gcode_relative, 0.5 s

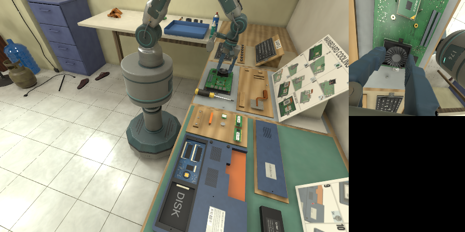R 465 -57 874, -15 5 -99, -97 17 16, 50. Base. Camera 321 -961 1360, -9 69 -72, 99 15 2

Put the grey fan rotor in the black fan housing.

G91 G1 X0.9 Y0.7 Z-6.3 A-1.1 B-0.9 C0.5 S45.0
